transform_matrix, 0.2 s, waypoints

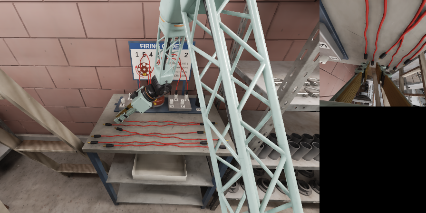R 717 301 67, 17 73 -67, -98 22 0, 26. Base. Head -12 37. Camera 65 192 612, 78 -17 -60, -21 -98 0
matrix: -0.145 -0.975 0.166 0.717 -0.652 0.221 0.726 0.301 -0.745 -0.003 -0.668 0.067; gripper: 0.026
base: 0.000 0.000 0.000
head: -0.211 0.643

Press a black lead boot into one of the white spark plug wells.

matrix: -0.135 -0.975 0.175 0.721 -0.604 0.221 0.766 0.319 -0.785 -0.002 -0.619 0.061
head: -0.212 0.643
